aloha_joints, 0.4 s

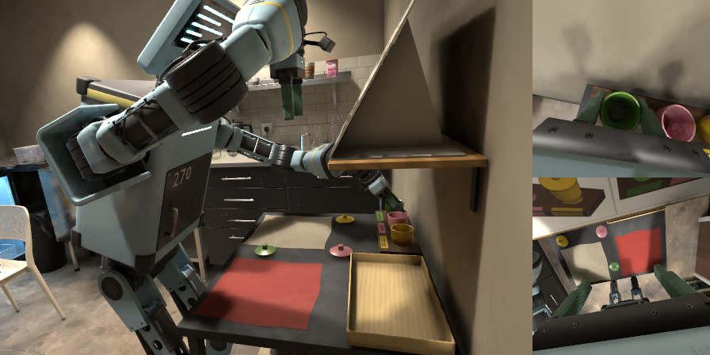R joints 127 19 -69 90 -71 115 -101, 427 -70 397, 0 0 -100, 0 -100 0, 110. L joints 72 32 -53 79 33 -64 38, 689 250 54, 64 -1 -77, -1 -100 1, 56. Torso joints 466. Base. Camera 565 -802 438, -28 93 -24, 96 26 -9
[1.254, 0.551, -0.920, 1.376, 0.579, -1.125, 0.666, 0.51, 2.214, 0.330, -1.207, 1.577, -1.237, 2.014, -1.762, 1.00, 0.466, 0.000, 0.000, 0.000]

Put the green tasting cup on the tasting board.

[1.241, 0.546, -0.922, 1.361, 0.568, -1.103, 0.666, 0.44, 2.214, 0.330, -1.207, 1.577, -1.237, 2.014, -1.763, 1.00, 0.466, 0.000, 0.000, 0.000]
